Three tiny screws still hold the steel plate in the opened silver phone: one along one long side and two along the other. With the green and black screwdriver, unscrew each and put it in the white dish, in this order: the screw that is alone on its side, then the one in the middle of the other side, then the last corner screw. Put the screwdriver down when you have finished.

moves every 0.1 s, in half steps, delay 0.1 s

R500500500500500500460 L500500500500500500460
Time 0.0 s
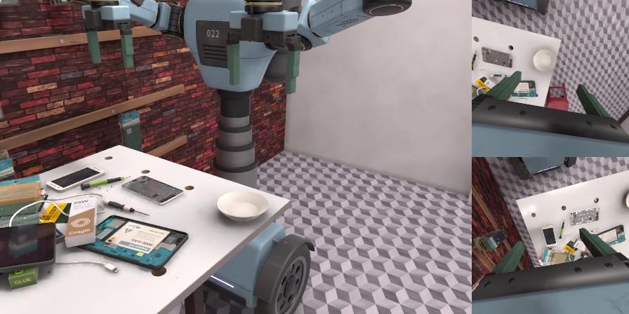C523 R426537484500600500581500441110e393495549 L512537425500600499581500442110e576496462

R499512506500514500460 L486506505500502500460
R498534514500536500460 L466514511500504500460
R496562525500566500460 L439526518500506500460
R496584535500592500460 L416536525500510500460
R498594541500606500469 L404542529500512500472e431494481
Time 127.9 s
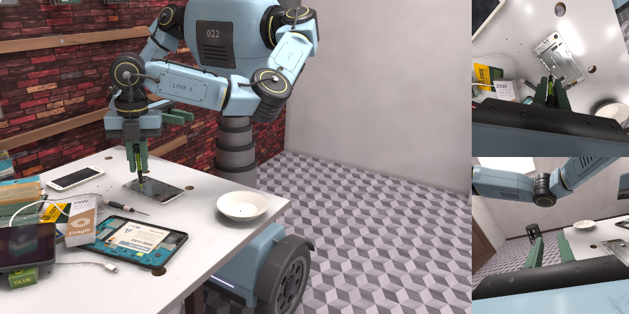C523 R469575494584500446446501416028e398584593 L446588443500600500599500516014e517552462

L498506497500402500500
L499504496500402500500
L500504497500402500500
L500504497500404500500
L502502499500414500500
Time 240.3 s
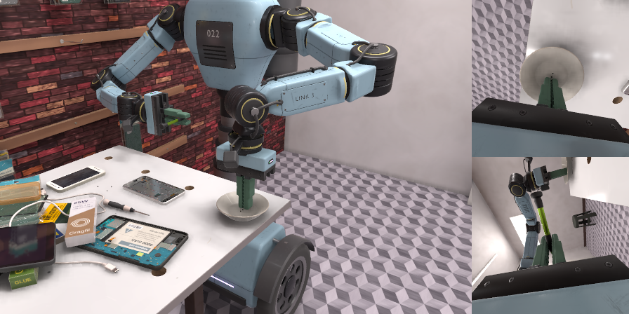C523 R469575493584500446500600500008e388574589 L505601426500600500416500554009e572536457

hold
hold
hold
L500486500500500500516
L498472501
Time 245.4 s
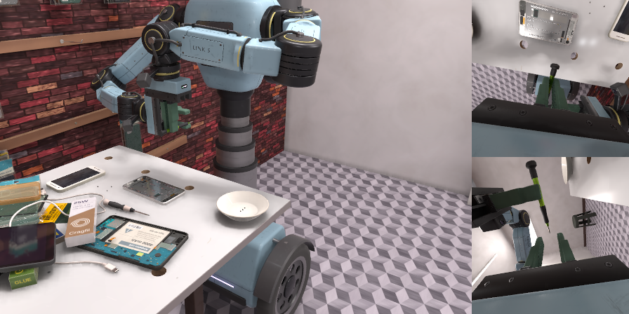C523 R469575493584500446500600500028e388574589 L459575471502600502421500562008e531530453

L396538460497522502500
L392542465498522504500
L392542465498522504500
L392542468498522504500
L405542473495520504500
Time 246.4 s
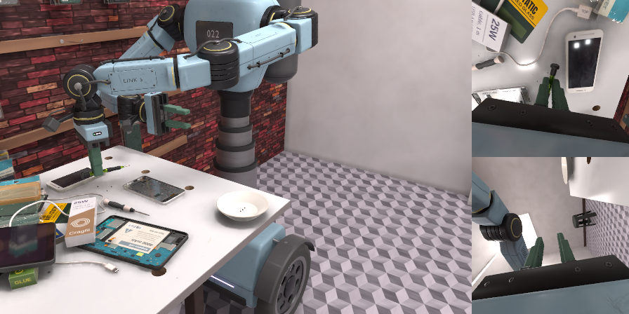C523 R469575493584500446500600500028e388574589 L418597457500600500443500582008e490536474

L500522500
hold
L498504501
hold
hold
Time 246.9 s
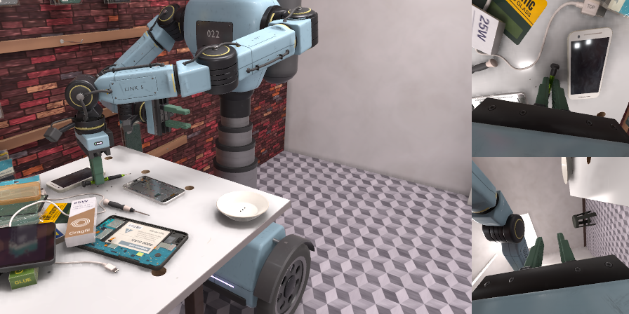C523 R469575493584500446500600500028e388574589 L417601457500600500444500583008e490539476

L501500502
L505500504
L509500506e515496486
L510500507
L508500504
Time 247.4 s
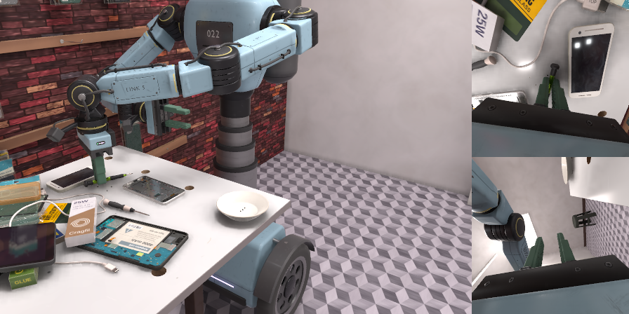C523 R469575493584500446500600500028e388574589 L419602458500600499444500583008e491539474

L504504502
L500506500
hold
L500504500
L500504500
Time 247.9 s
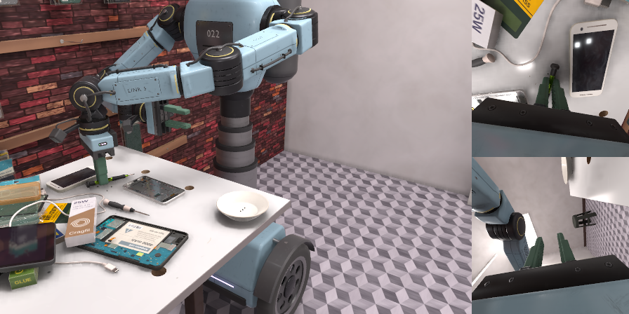C523 R469575493584500446500600500028e388574589 L419602458500600500444500583008e492539473

L500504500
L500500500
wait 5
L500500500500500500510
hold
hold
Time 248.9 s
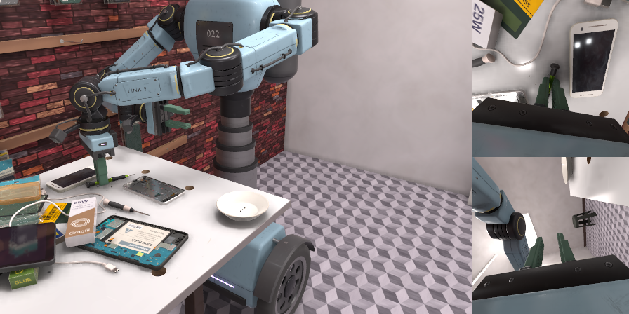C523 R469575493584500446500600500028e388574589 L419603458500600500444500583010e492539473

hold
hold
hold
L500496500
L500484500
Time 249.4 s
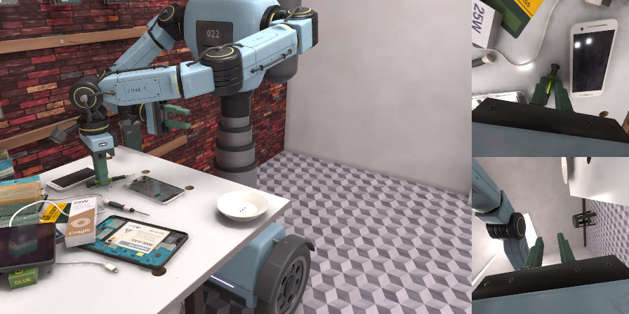C523 R469575493584500446500600500028e388574589 L419603458500600500444500583018e492539473

L500468500
L502454499
L508444504
L522438513
L538436524
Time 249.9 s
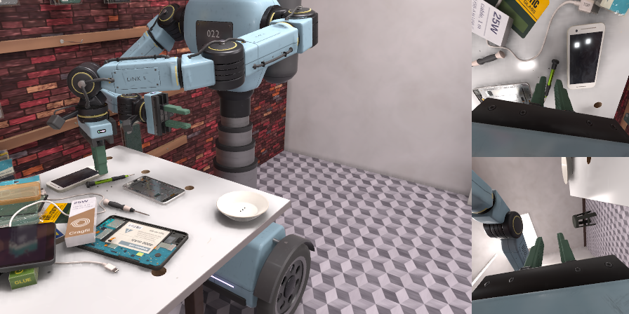C523 R469575493584500446500600500028e388574589 L420593458500600499444500583018e494535471

L553432531
L558438534
L549450529e546474471
L533466521e530482483
L517484510
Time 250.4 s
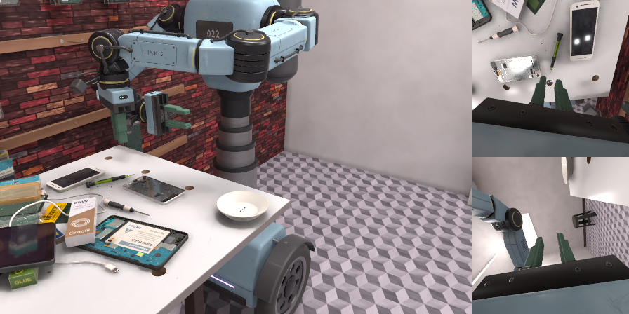C523 R469575493584500446500600500028e388574589 L432577466499600499444500583018e507529461

hold
hold
hold
hold
hold
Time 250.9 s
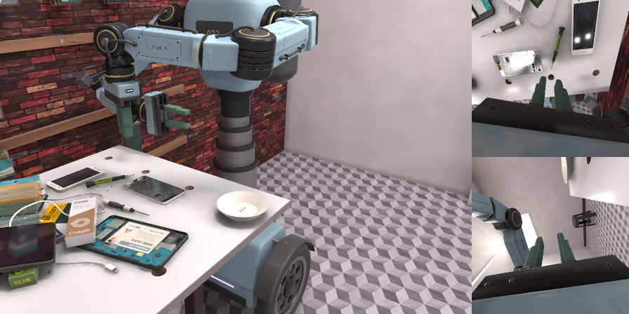C523 R469575493584500446500600500028e388574589 L435575467500600499444500583018e509528460

hold
hold
hold
hold
hold
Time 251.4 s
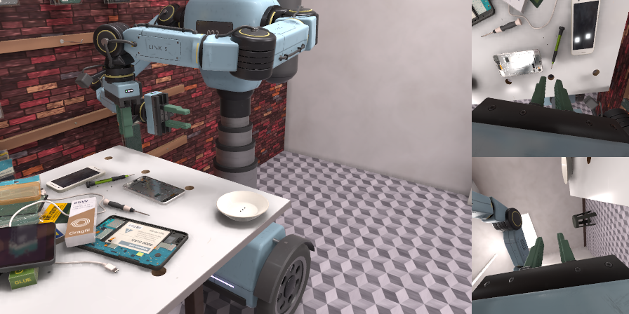C523 R469575493584500446500600500028e388574589 L435575467500600500444500583018e509528460

done
